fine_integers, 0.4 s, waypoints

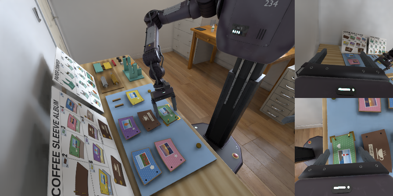R 402 -148 32, 13 50 -86, 97 -25 -1, 94. L 402 294 271, 86 -51 -7, -49 -86 14, 110. Base. Camera 803 205 571, -47 -60 -64, -77 64 -3
40182,-14774,3155,-21761,-16740,-5966,9404,40211,29400,27072,19809,-3953,17747,11000,0,0,0

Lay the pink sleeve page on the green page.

40501,-14352,6113,-21762,-16738,-5965,9404,40203,29403,27075,19811,-3963,17753,11000,-3,5,1
